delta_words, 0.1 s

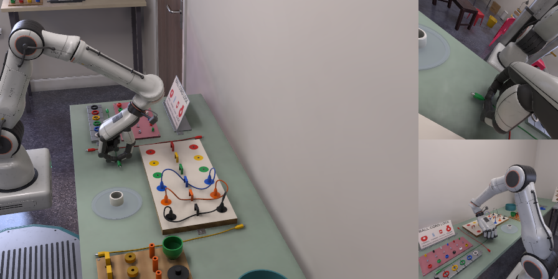R -287 994 1422, 0 100 0, -96 0 -28, 0, tips 25 58 155, 28 74 156, 9 61 97, -14 57 86, -30 57 77. Base. Camera 1002, 2 53 85, 100 -4 0

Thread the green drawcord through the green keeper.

R right 11 up 6 near 30 ccw 13t500509495i501492495m500500496r500501496l500501497 B500500500
